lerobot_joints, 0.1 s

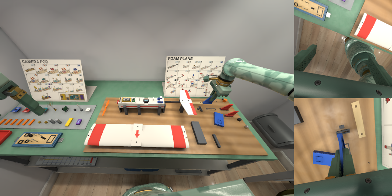R joints 87 65 -89 81 116 -97 -35, 506 -461 127, 1 0 -100, 99 -16 1, 4. L joints 138 74 -109 122 154 -126 93, 365 341 330, 0 0 -100, 0 -100 0, 110. Torso joints 328. Base. Head -8 46. Camera 149 -11 565, 69 -10 -72, -14 -99 0
{"right_j1.pos": 87.4, "right_j2.pos": 64.9, "right_j3.pos": -89.2, "right_j4.pos": 80.8, "right_j5.pos": 116.2, "right_j6.pos": -96.9, "right_j7.pos": -35.1, "right_grip.pos": 4, "left_j1.pos": 138.1, "left_j2.pos": 74.0, "left_j3.pos": -109.4, "left_j4.pos": 122.3, "left_j5.pos": 154.3, "left_j6.pos": -125.7, "left_j7.pos": 92.9, "left_grip.pos": 100, "t1.pos": 327.8, "forward.pos": 0.0, "left.pos": 0.0, "turn_left.pos": 0.0, "pan.pos": -7.9, "tilt.pos": 46.1}

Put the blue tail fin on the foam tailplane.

{"right_j1.pos": 93.8, "right_j2.pos": 62.5, "right_j3.pos": -92.2, "right_j4.pos": 87.2, "right_j5.pos": 120.5, "right_j6.pos": -101.7, "right_j7.pos": -25.0, "right_grip.pos": 0, "left_j1.pos": 138.3, "left_j2.pos": 74.0, "left_j3.pos": -109.4, "left_j4.pos": 122.3, "left_j5.pos": 154.5, "left_j6.pos": -125.9, "left_j7.pos": 93.0, "left_grip.pos": 100, "t1.pos": 327.1, "forward.pos": 0.0, "left.pos": 0.0, "turn_left.pos": 0.0, "pan.pos": -7.9, "tilt.pos": 46.2}
